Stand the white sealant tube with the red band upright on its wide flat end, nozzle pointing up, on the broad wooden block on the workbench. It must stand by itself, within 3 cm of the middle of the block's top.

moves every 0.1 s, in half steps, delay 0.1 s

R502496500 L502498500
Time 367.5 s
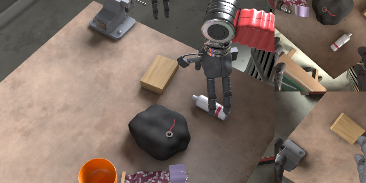C554 R501712497500600500514500401126t518426647i518574647m482574647r482426647e531664573 L533697393500600500486500599126t518574647i518426647m482426647r482574647e612653376

L502508509500504500500t500496500i500504500m500504500r500496500
L504524521498512498500t500493500i500507500m500507500r500492500
R502498500 L504542535499520496500t500490500i500510500m500510500r500490500
L504554545499526494500t500490500i500510500m500510500r500490500
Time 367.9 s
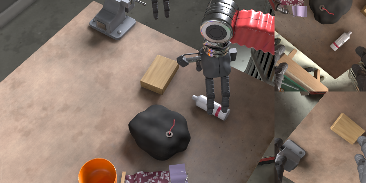C554 R501712497500600500514500401126t518426647i518574647m482574647r482426647e531664573 L534701396501600499492501600121t518568647i518432647m482432647r482568647e612653376

L504562554499530492500t500491500i500510500m500510500r500490500
L504566558497530493500t500494500i500510500m500510500r500490500e471518503
L504566558497530493500t500495500i500504500m500504500r500496500
L506568558499530494500t500494500i500504500m500504500r500496500
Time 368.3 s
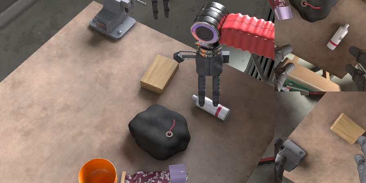C554 R501712497500600500514500401126t518426647i518574647m482574647r482426647e531664573 L534715407506600497514502599097t518557647i518444647m482444647r482555647e607656377

L506570558499530494500t500501500i500505500m500505500r500495500
L504570556499530494500t500492501i500521500m500521500r500479500
L504572554499530492500t500501500i500501500m500501500r500499500
L505572550499530494500t500498500i500497500m500497500r500504500e454512520
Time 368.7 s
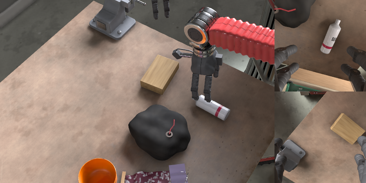C554 R501712497500600500514500401126t518426647i518574647m482574647r482426647e531664573 L535731419511599494536502593080t518552648i518456647m482456647r482544647e598659379

L506572546499530494500t500500499r500508499e453512522
L505568542499528494500e455512522
L502554531499522496500
L502540521501518496500r500501500
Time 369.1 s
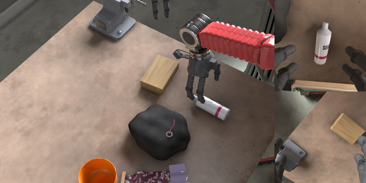C554 R501712497500600500514500401126t518426647i518574647m482574647r482426647e531664573 L536746428515598490555501584086t518551647i518449647m482449647r482551646e588661384

L504524513500512498500
L503508505
hold
hold
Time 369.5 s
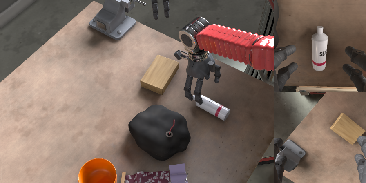C554 R501712497500600500514500401126t518426647i518574647m482574647r482426647e531664573 L536751431515598489560500580086t518551647i518449647m482449647r482552646e584663386

hold
hold
L502494500
hold
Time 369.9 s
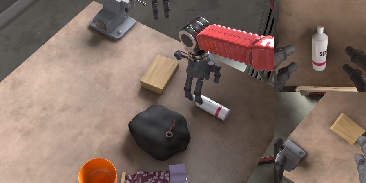C554 R501712497500600500514500401126t518426647i518574647m482574647r482426647e531664573 L536751431515598489560500580086t518551647i518449647m482449647r482552647e584663386

hold
L504498499t500499500r500499500
L509510496t500496500i500503500m500503500r500496500e506518491
L514524488t500493500i500506500m500506500r500492500e511532484
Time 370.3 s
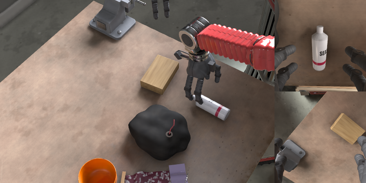C554 R501712497500600500514500401126t518426647i518574647m482574647r482426647e531664573 L536751430515598489560500580085t518551647i518449647m482449647r482551646e584663386

L519538483t500490500i500509500m500509500r500490500e511532486
L522550482t500491500i500511500m500511500r500489500e508530489
L521556484t500494500i500504500m500504500r500495500
L519554487t500497500i500504500m500504500r500495500e506536489
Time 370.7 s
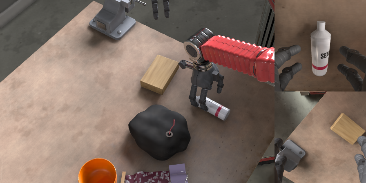C554 R501712497500600500514500401126t518426647i518574647m482574647r482426647e531665573 L540761427515598489560500580065t518540647i518459647m482459647r482540646e586670383

L514544490i500503499m500503499e505536493
L509530496t500493499i500512498m500512498r500489499e505528493
Lt500498500i500502500m500502500r500499500e503514496
L502500500
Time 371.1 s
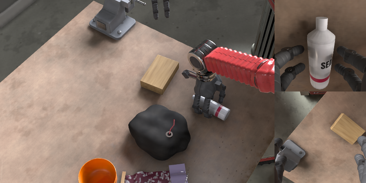C554 R501712497500600500514500401126t518426647i518574647m482574647r482426647e531665573 L542770425515598489560500580052t518535646i518466646m482466646r482533646e588676381

Li500497501m500497501
Lt500498500i500502500m500502500r500498500
L502498500t500495500i500505500m500505500r500495500
Li500505500m500505500
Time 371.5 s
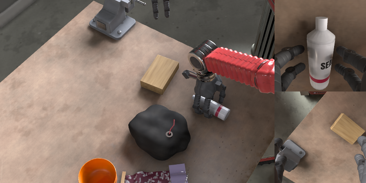C554 R501712497500600500514500401126t518426647i518574647m482574647r482426647e531665573 L542769425515598489560500580054t518535647i518465647m482465647r482535646e588677381

Lt500495500i500505500m500505500r500495500
Lt500495500i500505500m500505500r500495500
Lt500495500i500505500m500505500r500495500
Lt500495500i500505500m500505500r500495500
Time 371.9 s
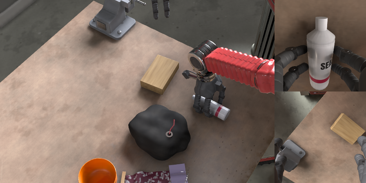C554 R501712497500600500514500401126t518426647i518574647m482574647r482426647e531665573 L542770425515598489560500580041t518528647i518471647m482471647r482529647e588677381

Lt500498500i500505500m500501500r500499500
Lt500497499i500505499m500506499r500495499
Lt500491497i500514496m500515496r500486496
Lt500484494i500522492m500523492r500477492
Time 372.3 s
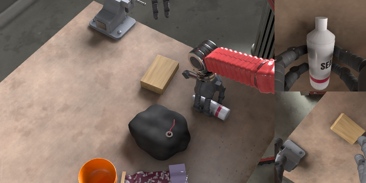C554 R501712497500600500514500401126t518426647i518574647m482574647r482426647e531665573 L542770425515598489560500580037t518526647i518473647m482472647r482528647e588677381

Lt500483494i500524491m500524491r500476491
Lt500484495i500523492r500477492
Lm500523492
hold
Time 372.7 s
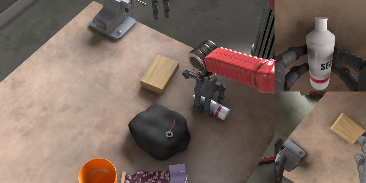C554 R501712497500600500514500401126t518426647i518574647m482574647r482426647e531665573 L542770425515598489560500580034t518525646i518475646m482474646r482526646e588677381

L502496500500502500500
hold
hold
L500476502503500505500
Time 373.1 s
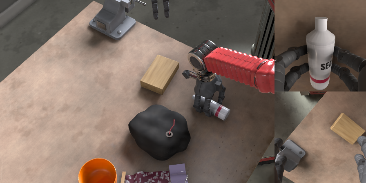C554 R501712497500600500514500401126t518426647i518574647m482574647r482426647e531665573 L542770425515598488561500579034t518525646i518475646m482474646r482526646e588677381

L497456506506500509500
L492442509513500517500
L487440514518500524500
L480440519524502527500
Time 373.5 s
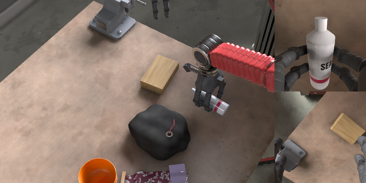C554 R501712497500600500514500401126t518426647i518574647m482574647r482426647e531665573 L541761427506600495561500579034t518525646i518475646m482474646r482526646e593675378

L477446524524502527500
L472452529523502529500
L466456532523502529500
L463464536524502527500
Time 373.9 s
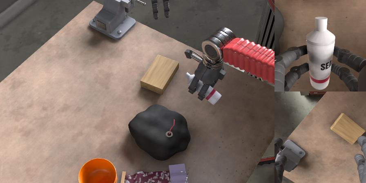C554 R501712497500600500514500401126t518426647i518574647m482574647r482426647e531665573 L534750433486598512562499578034t518525646i518475646m482474646r482526646e603675374

L461468537524502527500e511504496
L458472541525500529500e509502498
L458476541523500529500
L458484541523502529500
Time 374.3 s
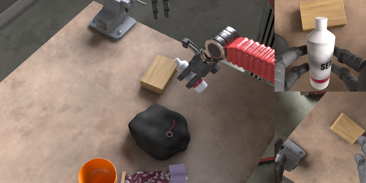C554 R501712497500600500514500401126t518426647i518574647m482574647r482426647e531664573 L525744441467590529563498578034t518525646i518475646m482474646r482526646e606676372

L454486542525502529500
L456490541525502529500
L458494539523502529500
R502496500 L461498537523500531500
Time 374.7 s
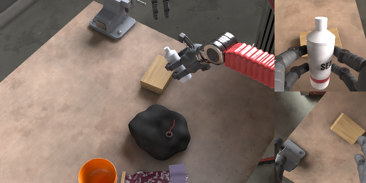C554 R501712497500600500514500401126t518426647i518574647m482574647r482426647e531664573 L514742451450574544565498576034t518525646i518475646m482474646r482526646e605679373

L461502534523500529500
L466506532523502529500
L470508529523502529500
L480510521522502526500
